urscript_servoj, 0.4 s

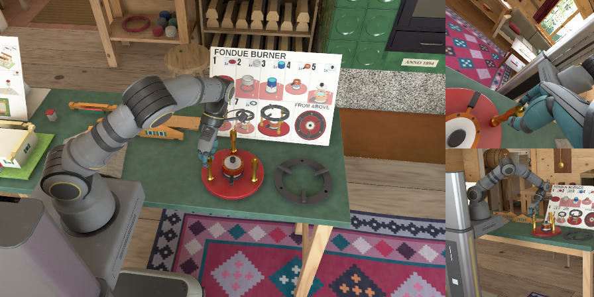R joints 75 48 43 93 144 -92 3, 285 -259 108, 0 0 -100, -93 36 0, 10, tips 12 24 104, 13 55 105, 6 38 53. Torso joints 572. Base. Camera -402 -422 936, 66 12 -74, 14 -99 -3
servoj([1.3018, 0.8399, 0.7582, 1.6298, 2.5088, -1.6024, 0.0460])
rq_move(225)
set_thumb([0.012, 0.024, 0.104])
set_index([0.013, 0.055, 0.105])
set_middle([0.006, 0.038, 0.053])
set_torso([0.572])
set_base([0.000, 0.000, 0.0000])

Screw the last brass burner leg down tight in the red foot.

servoj([1.3122, 0.6996, 0.8371, 1.9110, 2.1742, -1.4394, -0.3668])
rq_move(214)
set_thumb([0.012, 0.023, 0.104])
set_index([0.013, 0.056, 0.105])
set_middle([0.006, 0.037, 0.053])
set_base([0.000, 0.000, 0.0002])
